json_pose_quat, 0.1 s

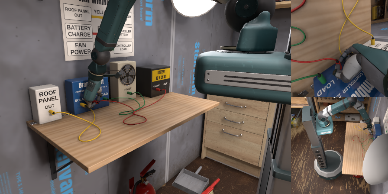R 649 -75 41, 36 -62 -70, 16 78 -61, 3, tips 19 34 107, 19 58 108, 7 45 63. Base. Camera 32 614 322, 44 -85 -27, -89 -46 1
{"arm": {"position": [0.649, -0.075, 0.041], "rotation": [0.198, 0.016, 0.922, -0.332], "gripper": 0.003, "thumb": [0.019, 0.034, 0.107], "index": [0.019, 0.058, 0.108], "middle": [0.007, 0.045, 0.063]}, "base": [0.000, 0.000, 0.000]}

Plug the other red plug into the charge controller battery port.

{"arm": {"position": [0.652, -0.077, 0.042], "rotation": [0.199, 0.021, 0.922, -0.332], "gripper": 0.000, "thumb": [0.018, 0.034, 0.105], "index": [0.019, 0.060, 0.106], "middle": [0.007, 0.044, 0.071]}}
